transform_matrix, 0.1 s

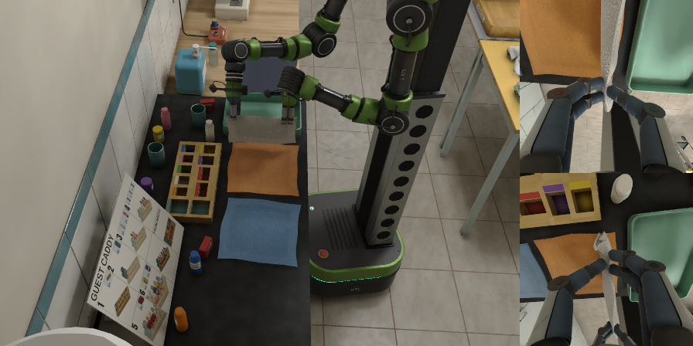R 538 23 164, 0 0 -100, -18 -98 0, 1, tips 0 -8 142, 12 11 145, -12 9 145. L 354 57 162, 0 0 -100, -18 -98 0, 0, tips 0 8 142, 12 -10 144, -12 -9 144. Base. Camera 660 1424 1416, -10 -66 -74, -99 13 2
right matrix: 0.983 -0.184 0.003 0.538 -0.184 -0.983 0.000 0.023 0.003 -0.001 -1.000 0.164; gripper: 0.001; thumb: 0.000 -0.008 0.142; index: 0.012 0.011 0.145; middle: -0.012 0.009 0.145
left matrix: 0.983 -0.184 0.000 0.354 -0.184 -0.983 -0.001 0.057 0.000 0.001 -1.000 0.162; gripper: 0.000; thumb: 0.000 0.008 0.142; index: 0.012 -0.010 0.144; middle: -0.012 -0.009 0.144
base: 0.000 0.000 0.000

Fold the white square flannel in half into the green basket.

right matrix: 0.983 -0.183 0.003 0.538 -0.183 -0.983 0.000 0.023 0.003 -0.001 -1.000 0.164; gripper: 0.000; thumb: 0.000 0.014 0.129; index: 0.012 -0.010 0.135; middle: -0.012 -0.010 0.136
left matrix: 0.983 -0.185 0.000 0.354 -0.185 -0.983 -0.002 0.057 0.000 0.002 -1.000 0.162; thumb: 0.000 -0.013 0.129; index: 0.012 0.008 0.135; middle: -0.012 0.008 0.135
